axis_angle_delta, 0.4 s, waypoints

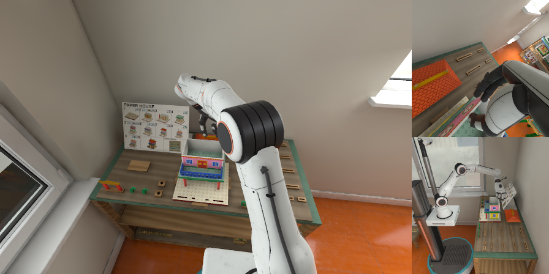R 667 207 1014, -9 9 -99, 35 -93 -12, 37, tips 21 37 176, 34 96 178, 9 96 178, -14 57 93, -30 56 84. Base. Camera 24 167 1615, 71 8 -70, 11 -99 0

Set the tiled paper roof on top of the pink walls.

position: 7.2 -0.2 -3.2; rotation: 0.02 -0.08 1.00 29.6; gripper: 3.7; thumb: 0.0 0.1 0.0; index: 0.0 0.0 0.0; middle: 0.0 0.0 0.0; ring: 0.0 0.0 0.0; little: 0.0 0.0 -0.1
base: 0.0 0.0 0.0
